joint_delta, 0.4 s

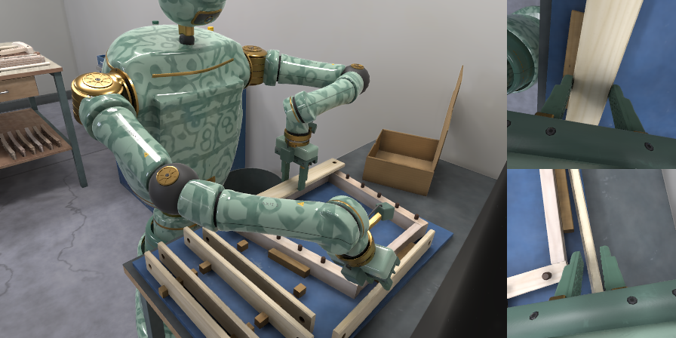R joints 84 9 -64 43 -117 76 -88, 701 -29 79, 22 54 -81, 97 -4 24, 24. L joints 96 40 -93 132 -131 107 -36, 365 134 85, 0 0 -100, 100 -7 0, 49. Torso joints 255. Base. Camera 867 -571 605, -59 64 -49, 72 69 2

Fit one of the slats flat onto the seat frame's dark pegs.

R489478502455508478475500 L485502488497483486504489 B500500500
